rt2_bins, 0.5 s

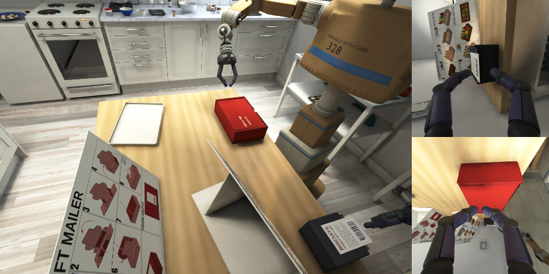R 480 -281 993, 22 61 -76, -94 34 0, 6, tips 0 -13 146, 0 10 147. L 485 457 925, 86 -41 -30, -30 8 -95, 37, tips 0 27 147, 0 -26 147. Base. Camera 1051 377 1465, -41 -58 -70, -85 52 6

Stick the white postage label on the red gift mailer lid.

0 128 127 128 128 128 128 254 128 133 128 128 123 127 140 126 125 128 128 128 204 128 123 128 128 132 128 128 128 128
